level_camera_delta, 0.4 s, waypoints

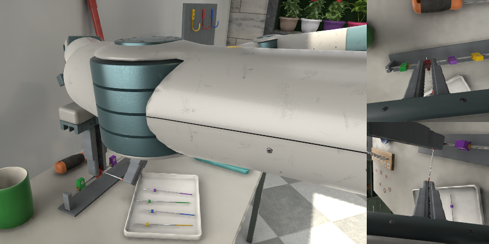R -98 372 508, -33 71 -63, 29 71 64, 1. L -182 369 542, 1 100 0, 44 0 90, 14. Camera 426, 2 41 91, 100 -5 0

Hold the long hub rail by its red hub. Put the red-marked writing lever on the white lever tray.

R530500486500500500499 L500500500500500500487
